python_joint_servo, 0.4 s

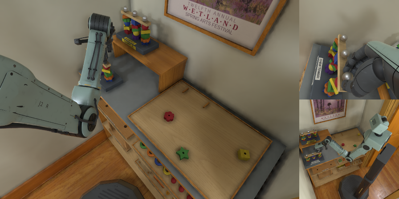R joints -14 16 108 16 -89 -21, 603 203 177, 1 2 -100, 78 63 2, 17, tips 19 38 148, 31 74 149, 8 75 149, -14 48 74. Torso joints 833. Base. Camera 55 -283 678, 59 25 -76, 39 -92 0
arm.servo_j([-0.237, 0.271, 1.890, 0.280, -1.548, -0.359])
arm.gripper.move(0.017)
arm.move_thumb(0.019, 0.038, 0.148)
arm.move_index(0.031, 0.074, 0.149)
arm.move_middle(0.008, 0.075, 0.149)
arm.move_ring(-0.014, 0.048, 0.074)
torso.move(0.833)
base.move(0.000, 0.000, 0.000)

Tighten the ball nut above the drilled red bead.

arm.servo_j([-0.413, 0.235, 1.946, -0.202, -1.540, 0.274])
arm.gripper.move(0.002)
arm.move_thumb(0.021, 0.052, 0.144)
arm.move_index(0.030, 0.067, 0.147)
arm.move_middle(0.008, 0.067, 0.146)
arm.move_ring(-0.014, 0.049, 0.070)
